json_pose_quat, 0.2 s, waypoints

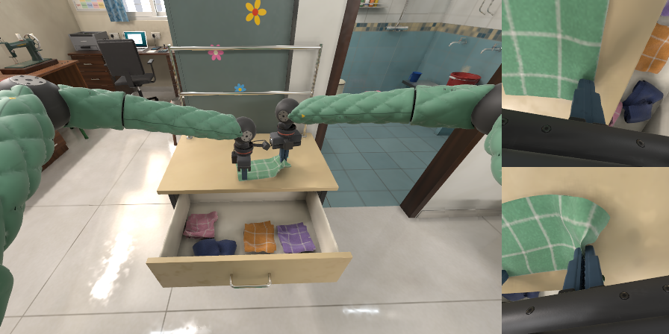R 812 -132 853, 0 -2 -100, 19 -98 2, 3. L 752 26 814, 0 0 -100, -100 -3 0, 0. Base. Head 0 39. Camera 150 -1 1360, 77 0 -64, 0 -100 0
{"right": {"position": [0.812, -0.132, 0.853], "rotation": [0.012, 0.995, 0.098, -0.001], "gripper": 0.003}, "left": {"position": [0.752, 0.026, 0.814], "rotation": [0.000, 0.719, -0.695, 0.000], "gripper": 0.000}, "base": [0.000, 0.000, 0.000], "head": [0.002, 0.680]}

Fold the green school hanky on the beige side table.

{"right": {"gripper": 0.000}, "left": {"rotation": [0.000, 0.718, -0.697, -0.001]}}
